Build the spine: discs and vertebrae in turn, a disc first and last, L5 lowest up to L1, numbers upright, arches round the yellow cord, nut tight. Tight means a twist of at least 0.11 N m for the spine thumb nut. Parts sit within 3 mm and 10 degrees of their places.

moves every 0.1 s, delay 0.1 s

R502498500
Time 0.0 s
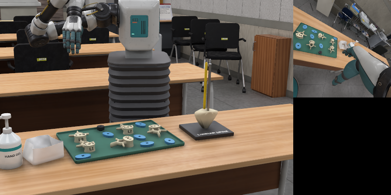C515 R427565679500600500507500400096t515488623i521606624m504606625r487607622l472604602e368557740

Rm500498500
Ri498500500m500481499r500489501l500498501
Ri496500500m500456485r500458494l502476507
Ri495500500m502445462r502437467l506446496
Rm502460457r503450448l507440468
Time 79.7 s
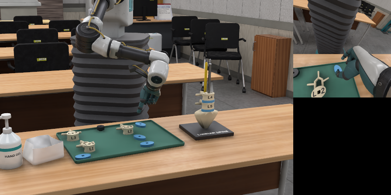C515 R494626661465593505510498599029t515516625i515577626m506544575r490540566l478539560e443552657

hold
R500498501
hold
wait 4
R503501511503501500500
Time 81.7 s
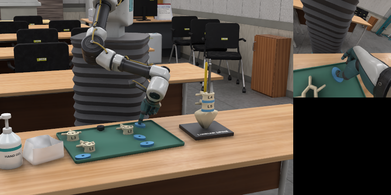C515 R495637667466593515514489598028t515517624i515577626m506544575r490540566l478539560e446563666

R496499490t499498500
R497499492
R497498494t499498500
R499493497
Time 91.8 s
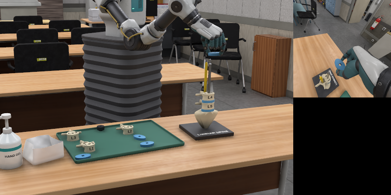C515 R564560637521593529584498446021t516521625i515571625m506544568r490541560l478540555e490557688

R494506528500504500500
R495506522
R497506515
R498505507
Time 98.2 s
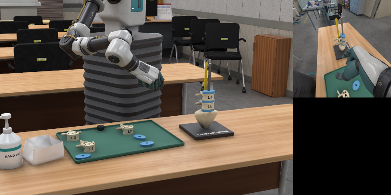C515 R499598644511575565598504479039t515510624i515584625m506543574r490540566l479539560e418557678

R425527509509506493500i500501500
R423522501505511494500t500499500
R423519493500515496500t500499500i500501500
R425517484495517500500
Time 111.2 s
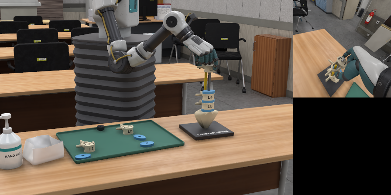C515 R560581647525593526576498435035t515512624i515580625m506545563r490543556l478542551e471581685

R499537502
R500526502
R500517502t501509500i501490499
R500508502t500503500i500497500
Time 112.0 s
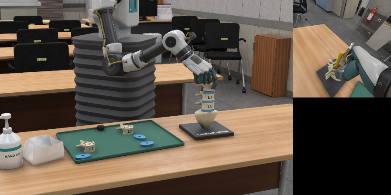C515 R560595647525593526576498435038t515510624i515583625m506545563r490543556l478542551e467583689

Rt500495500m500498507r500498506l500498505
Rt500498500i500503500m500498507r500499504l500499504
Rm500500506l500499503
Rm500501504r500500502l500500502
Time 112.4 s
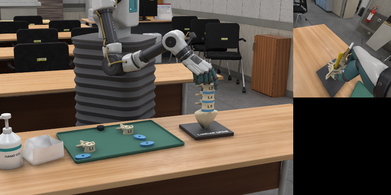C515 R560595647525593526576498435046t515505624i515589625m506542570r490541561l478540555e466583689

Rm500501503
Rl501500502
Rr500500502
Rl500500502
Rr500500502l500500502
hold
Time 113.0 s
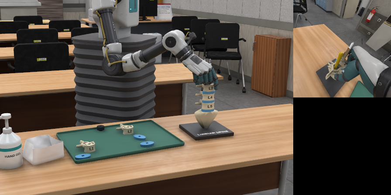C515 R560595647525593526576498435046t515505624i515589625m506543574r490541565l478540559e466583689

R500499500r500499501
Rr500499501
hold
hold
R499486500t500502500i500499500
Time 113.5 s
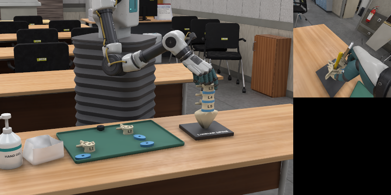C515 R560595647525593526576498435046t515505624i515589625m506543574r490540566l478540560e466583688

R498472498t500501500
R495454494t500506500i500495500m500500499r500500499l501500499
R491443491t500501500i500499500m500500501r500500501l501500500
R488433488m500500501r500500501
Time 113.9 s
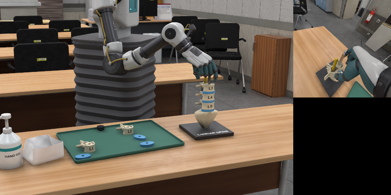C515 R559582645525593526576498435041t515509624i515586625m506543574r490540565l479540559e468580681

R486428486500501500500i500501500
R486436482500506500500
R485452478500513501500t500501500i500499500
R485477472500522501500t500506500i500494500m500500498r500500498l500500499
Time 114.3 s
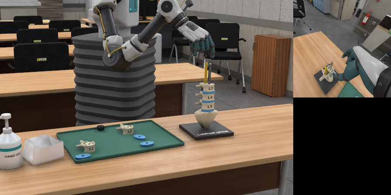C515 R553559638526593524571498430043t515507624i515586625m506543575r490540566l479540560e470571666

R483495469500529500500t500501500i501500500m500500499r499500500l500499500
R480510467500534500500i500501500m499500500
R477514468500535500500t500499500i500501500m500500501r500500501
R475517469500535500500
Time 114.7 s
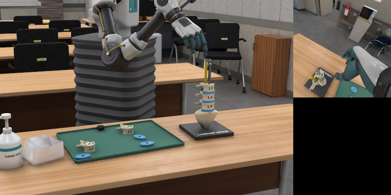C515 R547560625534593513538499408040t515509624i515585625m506543574r490540566l479539560e468571666

R473519470499535500500
R471520471499535500500i500499500
R469521472499535501500t500501500
R467521473500535501500t500505500i500495500m500500499r500500499l500501499
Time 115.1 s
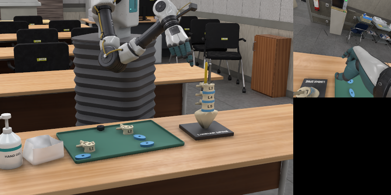C515 R537568612536593497494499400039t515510624i515584625m506543574r490540566l479539560e465574668

R464523474500535501500t500501500i500499500m499500500r500501500l500501500
R461523474499536500500t500505500i500495500m500500499r500500499
R459525475499535500500t500499500i500501500m500500501r500500501
R455526475500535500500t500499500i500501500
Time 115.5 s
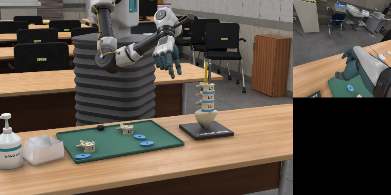C515 R523577601531593481451499413033t515513624i515580626m506543574r490540566l479540559e460574667

R452528475500535500500t500499500i500501500
R447529475500535501500
R443531476500535501500t500501500i500499500r500500499
R439533478500534500500
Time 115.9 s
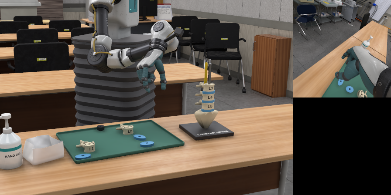C515 R504589591519594470418499443035t515512624i515581626m506543575r490540566l479540560e453571662

R437534479499533500500t500502500i500499500
R435536480499532500500t500501500
R435536482500530500500t500501500i500499500
R434537485500529500500
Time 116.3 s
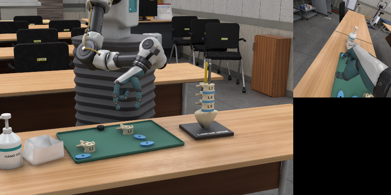C515 R480602582506593465402499480033t515514624i515580626m506543575r490540566l479540560e442566657

R435538487500527500500
R437541490500525500500
R442541492500522500500
R456537495500517500500
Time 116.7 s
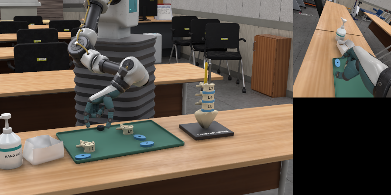C515 R456618577494593465401499513033t515514624i515580626m506543575r490540566l479540560e437563655

R471529498500511501500
R488516500500505501500
hold
hold
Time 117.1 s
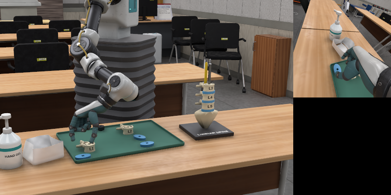C515 R448626575490593466403498523033t515514624i515580626m506543575r490540566l479540560e440564655

hold
R500498501
R506499499499500498500
R516501496499499496500
R522507494498498494500
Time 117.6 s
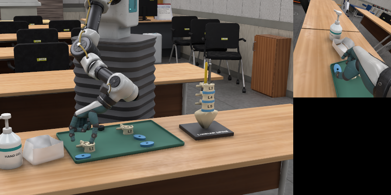C515 R449627575491593465403499523033t515514624i515580626m506543575r490540566l479540560e441564655

R519516495498497493500
R511521498498498494500
R504521500499498496500
R501516501
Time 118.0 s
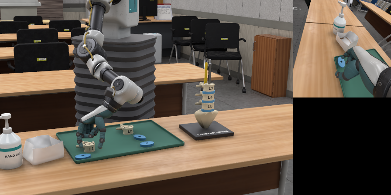C515 R456633573500593463402508520033t515514624i515580626m506543575r490540566l479540560e447566656

R500511501
R500506502
R501502503
R502498505
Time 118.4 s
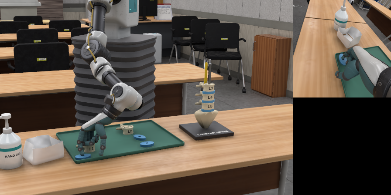C515 R456638573501593463402508519033t515514624i515580625m506543575r490540566l479540560e450567657

R502498509
R503498512
R503498513
R504498512
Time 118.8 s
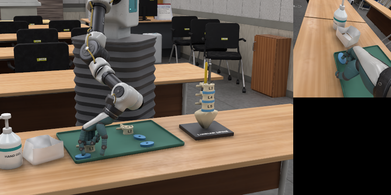C515 R457638576501593463402508519033t515514624i515580625m506543575r490540566l479540560e447568659

R503498509
R503495506
R501489503
R498479502500501502500
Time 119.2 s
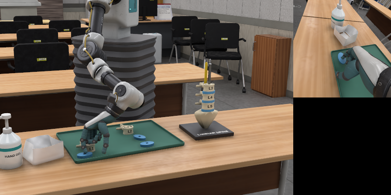C515 R458637579501593463402508519033t515514624i515580626m506543575r490540566l479540560e444569660

R492470503501503505500
R486470505502503507500
R480478506502503507500
R481488506502502505500
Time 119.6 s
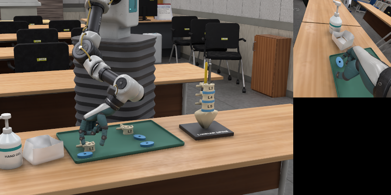C515 R454628580494593464403502522033t515514624i515580625m506543575r490540566l479540560e438566657

hold
R496497502
hold
hold
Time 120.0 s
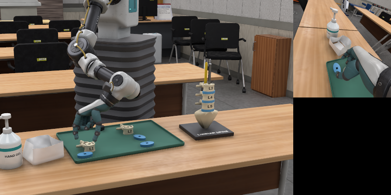C515 R450626581490594466403499524033t515514624i515580626m506543575r490540566l479540560e436565657

R499512500
R497525498499499500500
R497533499
R499528499
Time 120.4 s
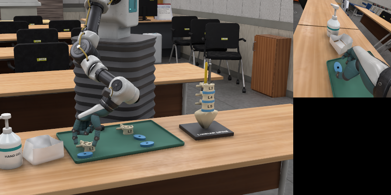C515 R449634580491593465403499523033t515514624i515580625m506543575r490540566l479540560e441568659

R500520501500500501500
R500513501
R500506501
hold
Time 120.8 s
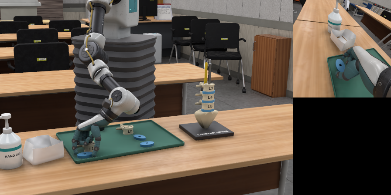C515 R449640579490593465403498523032t515514624i515580626m506543575r490540566l479540560e448569660

hold
Rt500505500i500494500
Rt500511500i500488500
Rt500504500i500495500
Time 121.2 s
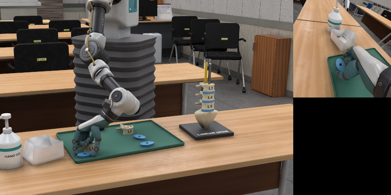C515 R449640579491593465403499523027t516517624i515574626m506543575r490540566l479540560e448569660

Rt499506499i500496499m500500498r500500499l500500499
Rt499506499i500496499m500500497r500500497l500500497
Rt499507499i500495499m500500497
Rm500500497r500500497l501500498
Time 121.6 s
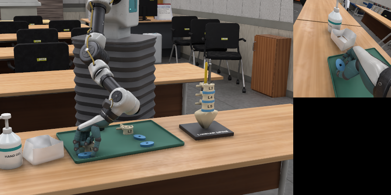C515 R449640579491593465403499523024t516519624i515572625m506544572r490540563l478540557e448569660

Rm500500497r500500497l501501498
Ri501495499m500500497l500500498
Rm500500497r500501498l500500498
R499492502l500500498
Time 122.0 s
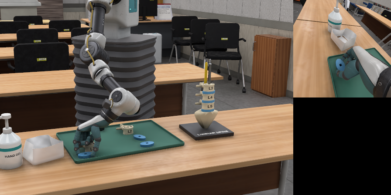C515 R449640579491593465403499523024t516519624i515572625m506544568r490540560l479540555e448569660

R499479503
R503463503500497500500
R511452506500492500500t501505500i500497500
R522448511500483500500l500500501
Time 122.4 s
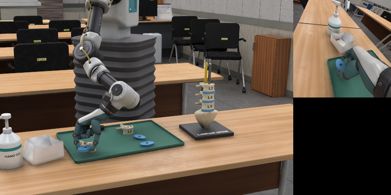C515 R450630580492593465402499519023t515519624i515573625m506544567r490541560l479540553e438567659

R534448516500475500500m500500501
R542450520500469500500i500494499
R546453521500467500500t501506499i501493499
R546457521500466500500m500500499
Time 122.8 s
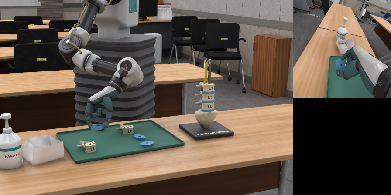C515 R464612587504593464401498484023t515520625i515573625m506544568r490541560l478540554e424562658

R546460520500466500500r499501499l500500499
R546462519500466500500
R547463519500466500500
R547465519501466500500
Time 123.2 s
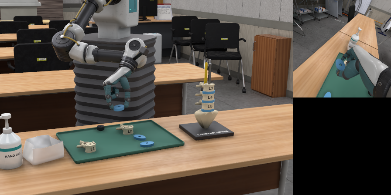C515 R482598594519593469417498444023t515520624i515573625m506544567r490542559l478540553e420557656

R547466519500466500500t501505499i500494499
R547468519500465500500i500495499l501500501
R547469519500465500500i500494499r500500501
R548470519500466500500i501495499m500500501
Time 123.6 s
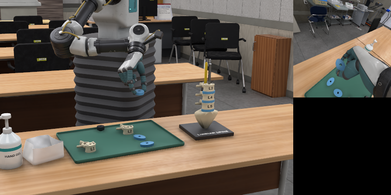C515 R499586602530593481450498413023t516520624i515573625m506544567r490542559l479540554e419553652

R548471519500466500500
R548473519500466500500
R549473518500466500500
R549474518500466500500t501506499i500494499
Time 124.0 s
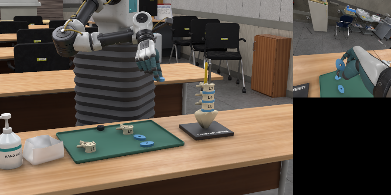C515 R516576609535593495491498400023t516520624i515573625m506544568r490542560l479540554e424554651

R549475519500466500500m500501499r500500499
R549477519500466500500l500500499
R549478519500466500500t501505500
R549480518500466499500i501495500
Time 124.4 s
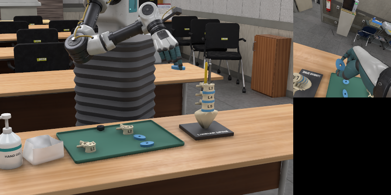C515 R534568617534594511534499406024t516520624i515573625m506544567r490542559l478540554e439561653

R549481518500466499500m500499501r500500501l501500501
R548483518500466500500t500505499
R549484519500466500500t500505499
R548487519499467500500
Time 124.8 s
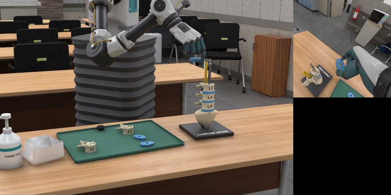C515 R551561624526593525571499430023t516520624i515573626m506544568r490542560l479540555e461565656

R546490518499468500500
R540492516499471500500
R531494514500477500500
R519496510500486499500
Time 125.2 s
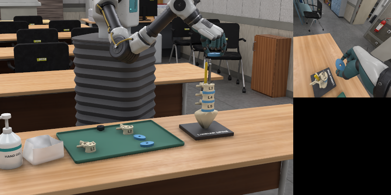C515 R567559631515593532592499461023t516520624i515573626m506543568r490542560l479540555e482561659

R509497506500493499500
hold
R499498501
hold
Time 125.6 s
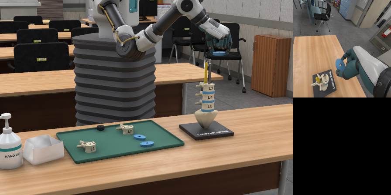C515 R569559632513593533594498467023t516520624i515573626m506543568r490542560l479540555e484560660

hold
hold
R498499506500501500500
R495500511500502500500
R491502519500503500500
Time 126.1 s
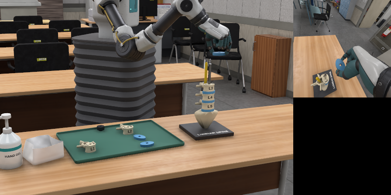C515 R568559633514593533594498465023t516520624i515573626m506543568r490542560l479540555e483561661

R489504524500503500500
R488506528500503500500
R488506526500503500500
R491506521
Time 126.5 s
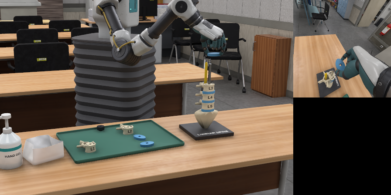C515 R564561642515593532592498462023t516520624i515573626m506543568r490542560l479540555e479567665

R494506514500502500500
R497506507
R499506503
R500506501
